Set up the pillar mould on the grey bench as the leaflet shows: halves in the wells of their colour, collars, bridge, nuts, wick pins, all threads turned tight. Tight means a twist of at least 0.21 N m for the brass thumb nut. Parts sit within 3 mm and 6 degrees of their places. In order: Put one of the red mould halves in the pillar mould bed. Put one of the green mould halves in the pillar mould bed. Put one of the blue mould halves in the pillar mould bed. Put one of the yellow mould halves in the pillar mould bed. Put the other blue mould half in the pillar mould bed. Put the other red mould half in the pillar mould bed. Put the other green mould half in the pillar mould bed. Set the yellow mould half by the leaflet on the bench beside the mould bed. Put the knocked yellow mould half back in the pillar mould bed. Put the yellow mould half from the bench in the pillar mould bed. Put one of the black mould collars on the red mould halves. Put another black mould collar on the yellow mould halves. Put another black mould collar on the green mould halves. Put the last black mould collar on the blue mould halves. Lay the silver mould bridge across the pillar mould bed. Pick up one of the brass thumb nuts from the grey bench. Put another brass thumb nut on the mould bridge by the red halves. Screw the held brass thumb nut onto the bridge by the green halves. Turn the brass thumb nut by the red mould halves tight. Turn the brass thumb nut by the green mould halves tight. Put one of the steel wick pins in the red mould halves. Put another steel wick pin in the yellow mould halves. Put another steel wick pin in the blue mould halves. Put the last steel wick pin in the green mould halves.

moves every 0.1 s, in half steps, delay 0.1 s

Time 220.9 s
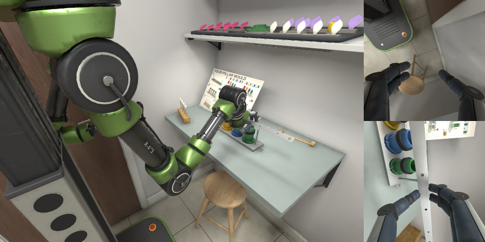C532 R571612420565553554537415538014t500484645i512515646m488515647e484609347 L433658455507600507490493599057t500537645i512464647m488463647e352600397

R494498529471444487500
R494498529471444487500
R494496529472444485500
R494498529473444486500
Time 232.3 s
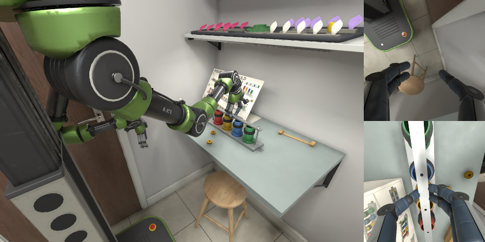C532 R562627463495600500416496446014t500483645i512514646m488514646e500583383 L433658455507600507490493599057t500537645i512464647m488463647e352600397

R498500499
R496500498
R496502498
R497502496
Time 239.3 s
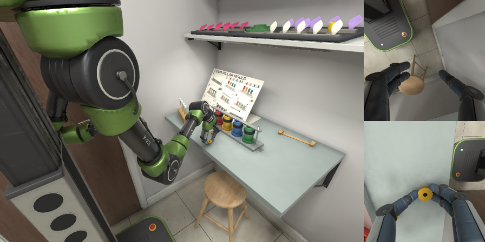C532 R526652442500600500420500440020t500481645i512517647m488519647e474609355 L433658455507600507490493599057t500537645i512464647m488463647e352600397

R499464497
R499474497
hold
hold
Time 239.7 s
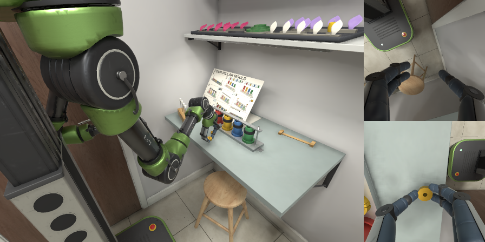C532 R526647441500600500420500440020t500481645i512517647m488519647e474609355 L433658455507600507490493599057t500537645i512464647m488463647e352600397

hold
hold
R512476495504500502500
R528452490505502503500
R562430481507508504500
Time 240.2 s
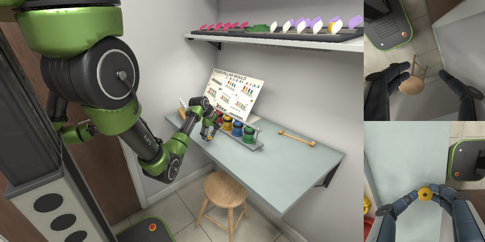C532 R527646441499600500420500440020t500481645i512517647m488519647e475609356 L433658455507600507490493599057t500537645i512464647m488463647e352600397

R591420473505514503500
R618418469502520501500
R635418467497522501500
R643420464496524500500
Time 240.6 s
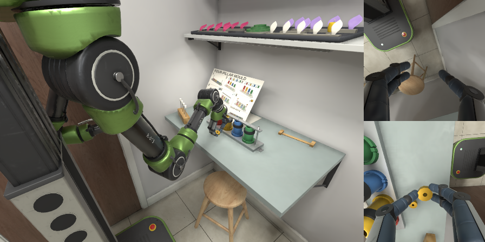C532 R542634438498600503416500446020t500481645i512517647m488519647e484605360 L433658455507600507490493599057t500537645i512464647m488463647e352600397

R647420464496526498500
R647422464495526497500
R645428465495526497500
R632446467495524497500
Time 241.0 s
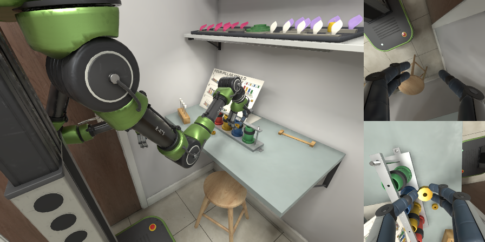C532 R565621433498600501409499459020t500481645i512517647m488519647e498596366 L433658455507600507490493599057t500537645i512464647m488463647e352600397

R615468470496520498500
R581494479498514499500
R550512486
R523516491
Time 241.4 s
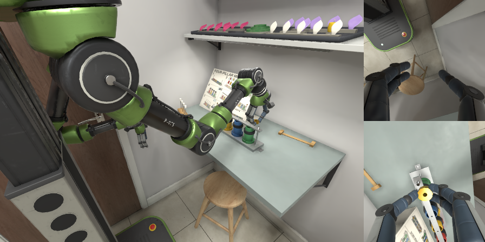C532 R583617429498600499405498468020t500481645i512517647m488519647e507590369 L433658455507600507490493599057t500537645i512464647m488463647e352599397

hold
hold
hold
R498500499
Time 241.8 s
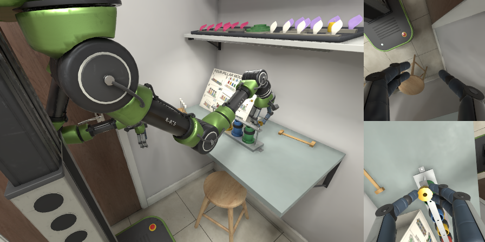C532 R585619428499600499405498469020t500481645i512517647m488519647e507589368 L433658455507599507490493599057t500537645i512464647m488463647e352599397

hold
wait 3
R496502498498502499500
R496506498496502498500
R498510499
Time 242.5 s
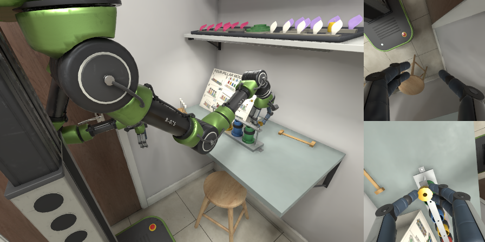C532 R585619428499600498405499470020t500481645i512517647m488519647e507590368 L433658455507600507490493599057t500537645i512464647m488463647e352599397

R498510499
R498510499
R498510499
R498510499
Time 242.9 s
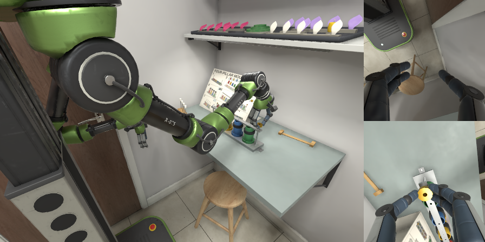C532 R585621428500600497405499470020t500481645i512517647m488519647e507590369 L433658455507600507490493599057t500537645i512464647m488463647e352599397

R499510497
R499510497
R499510497
hold
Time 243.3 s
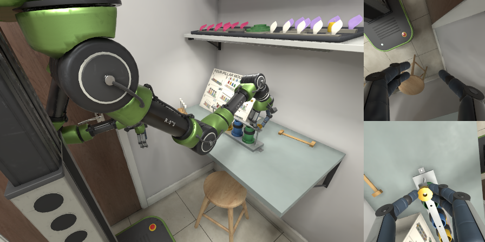C532 R585623428500600497405499470020t500481645i512517647m488519647e506590368 L433658455507600507490493599057t500537645i512464647m488463647e352599397

hold
hold
L526492502499506502500t500492500i500508500m500508500
L555486506499514502500t500498500i500502500m500502500
L595476513496524503500t500494499i500504499m500504499
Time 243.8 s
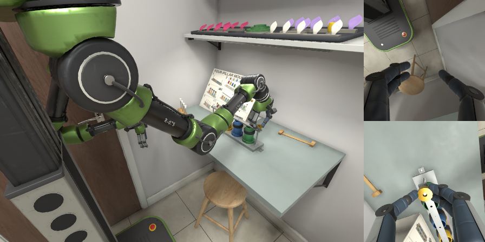C532 R585624428500600497405499470020t500481645i512517646m488519646e506590368 L434657455506600507491493599051t500534645i512466647m488466647e355601399

L621470518495532504500t500495500i500505500m500505500
L643464520495538504500t500496500
L656462521496540503500t500497501
L662462522496542503500t500500501i500501500m500501500
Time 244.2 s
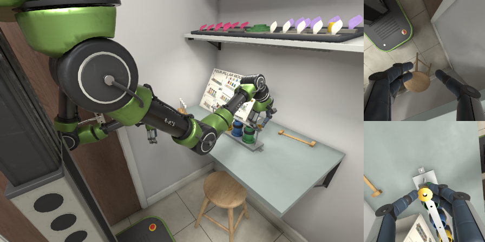C532 R585624428500600497405499470020t500481645i512517646m488519646e506590368 L450654457505600504506495600042t500530645i512471646m488470646e367608406

L665464521496544503500t500495499i500504499m500504499
L666470519496546503500t500498500i500502500m500502500
L667476517496548503500t500496499i500503499m500503499
L668480515496548503500t500501500i500499500m500499500
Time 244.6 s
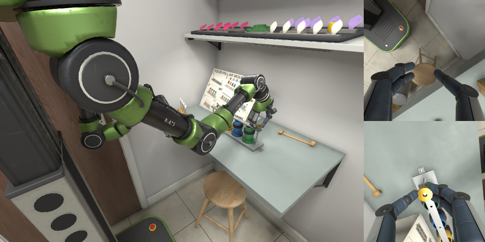C532 R585624428500600497405499470020t500481645i512517646m488519646e506590368 L477649461504600501530498595036t500527645i512474646m488473646e391614415

L669482514498550504500i500500501m500500501
L670482512498552504500t500501501i500499501m500500501
L666480510501552503500
L656478507502550501500
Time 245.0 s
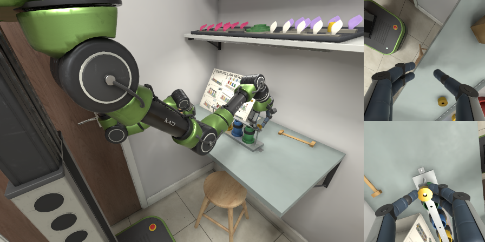C532 R585624428500600497405499470020t500481645i512517646m488519646e506591368 L504646463501600499555501584037t500527645i512474647m488473647e415614423

L642478504503546499500
L615480504502540496500
L587484502502530496500
L552490500501518498500
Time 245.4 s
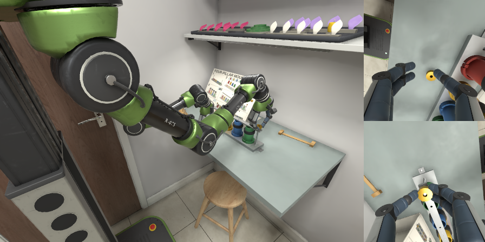C532 R585624428500600497405499470020t500481645i512517646m488519646e506591368 L527643465499600499575501567036t500527646i512474647m488474647e434608429

hold
L508498497501504498500
hold
hold
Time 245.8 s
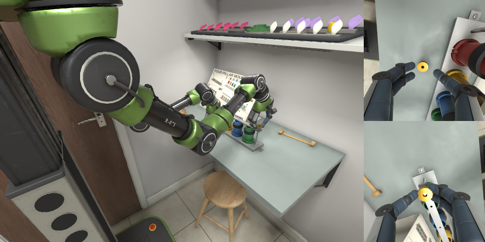C532 R585624428500600497405499470020t500481645i512517646m488519646e506591368 L534642465500600500580500560036t500527646i512474647m488474647e439605430

hold
hold
L501512494
L505526487
Rt500507498i500493497m500492498 L505542487
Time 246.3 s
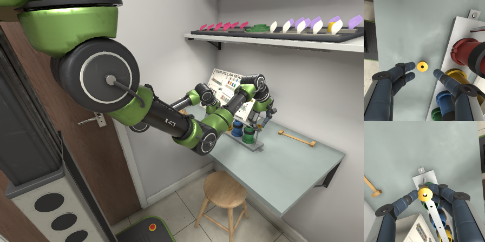C532 R585624428500600497405499470020t500481645i512517646m488519646e506591368 L534643465500600500580500560036t500527646i512474647m488474647e439605430

L503548490
L501548494
L499542497
L499528497
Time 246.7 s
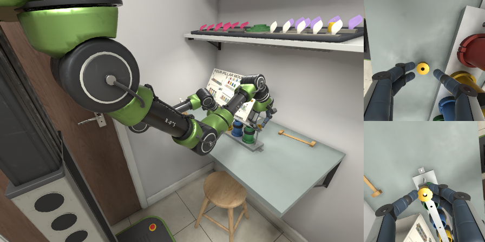C532 R585624428500600497405499470020t500481645i512517646m488519647e506591368 L535649463500600500580500560036t500527646i512474647m488474647e438606429

hold
hold
Lt500495500i500505500m500505500
Lt500494500i500506500m500506500
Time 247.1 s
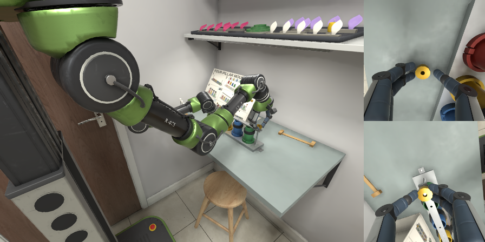C532 R585624428500600497405499470020t500481645i512517646m488519647e506591368 L535653463500600500580500560036t500527646i512474647m488474647e438606429

hold
Lt500494500i500506500m500506500
Lt500494500i500506500m500506500
Lt500494500i500506500m500506500
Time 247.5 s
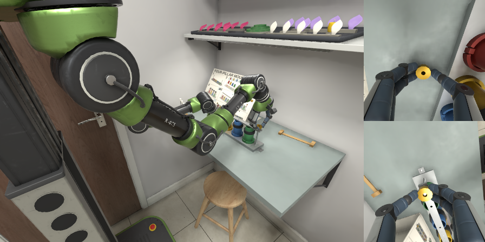C532 R585624428500600497405499470020t500481645i512517646m488519647e506591368 L535653463500600500580500560023t500520646i512480647m488480647e438606429

Lt500497499i500502499m500502499
Lt500494497i500505498m500505498
Lt500491496i500507497m500507497
hold
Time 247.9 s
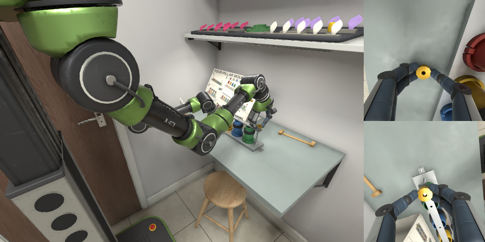C532 R585624428500600497405499470020t500481645i512517646m488519647e506591368 L535653463500600500580500560022t500519646i512481647m488481647e438606429

L498496499t500491497i500508497m500508497
L498484499
L498470499
L498462499
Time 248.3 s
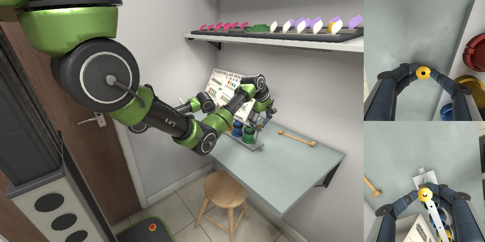C532 R585624428500600497405499470020t500481645i512517646m488519647e506591368 L535653463500600500580500560020t500519645i512481647m488482647e438606429

L498464499
L499474497
hold
hold
